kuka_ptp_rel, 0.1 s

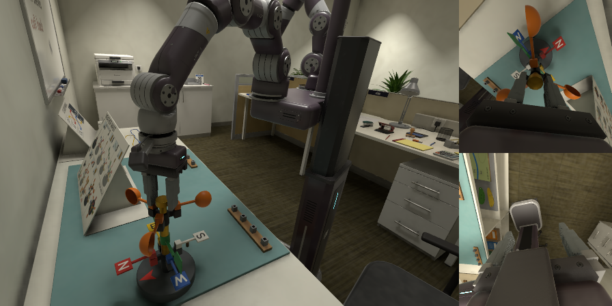R joints -4 0 23 131 0 26 4, 304 -171 343, 0 0 -100, 0 -100 0, 94. L joints 97 42 32 62 -1 44 -161, 1 668 233, -1 0 -100, 91 42 -1, 37. Torso joints 841. Base. Camera -361 903 528, 58 -72 -39, -76 -65 6

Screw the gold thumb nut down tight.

L: PTP_REL {A1 -0.10, A2 -0.34, A3 0.24, A4 0.35, A5 -0.35, A6 -0.54, A7 10.90}
